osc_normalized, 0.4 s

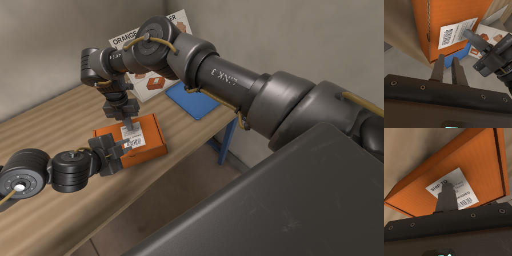R 596 -55 94, -17 3 -98, -51 -86 6, 0. L 487 -16 149, 45 -60 -66, 75 -15 65, 16. Base. Camera 110 -37 688, 49 -30 -82, -53 -85 0

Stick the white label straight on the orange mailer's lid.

[-0.004, 0.002, -0.001, 0.003, -0.003, 0.001, 1.00, -0.311, -0.057, -0.301, -0.001, -0.004, 0.002, 0.76, 0.000, 0.000, 0.000]
